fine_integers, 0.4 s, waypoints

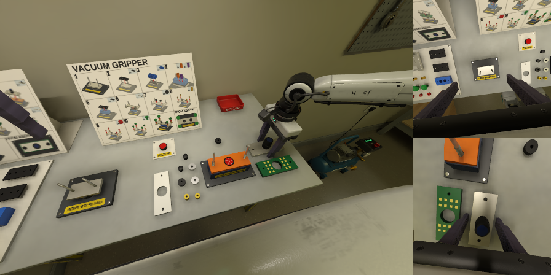R 398 -328 832, 0 0 -100, 100 -1 0, 70. L 401 331 1083, 0 0 -100, 0 -100 0, 128. Base. Head -14 51. Camera 144 -19 1287, 61 -15 -78, -24 -97 0
39762,-32799,83248,22277,22139,-22,6979,40071,33073,108323,-31415,0,-1,12800,0,0,0,-2467,8898

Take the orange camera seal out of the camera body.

39742,-32573,91823,22276,22139,-20,6979,40068,33073,108330,-31415,1,-1,12800,4,-4,-1,-2470,8870
